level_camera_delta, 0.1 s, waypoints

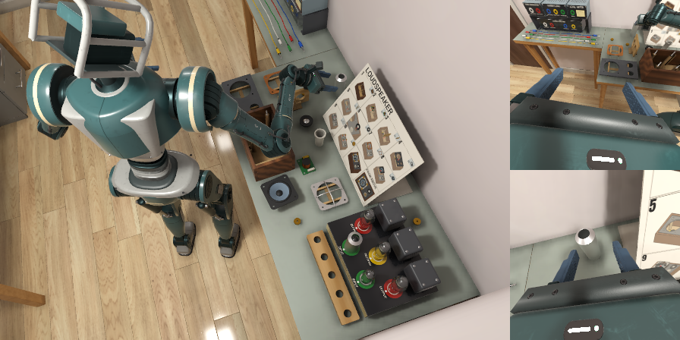R 194 1235 992, 79 56 25, 30 0 -95, 63. L -478 1046 1014, 78 48 40, 34 21 -92, 110. Base. Camera 1351, -8 89 45, 100 9 0

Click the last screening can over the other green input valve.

R505504505500499500500 L500500500 B500500500
